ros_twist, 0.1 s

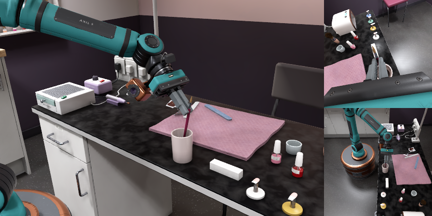R 727 -79 168, 46 -57 -68, -78 -62 0, 6. Camera 635 -939 529, 2 93 -38, 100 -4 -5

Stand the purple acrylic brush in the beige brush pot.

twist: {linear: {x: 0.001, y: -0.002, z: -0.100}, angular: {x: 0.00, y: 0.00, z: 0.00}}
gripper: {position: 0.000}
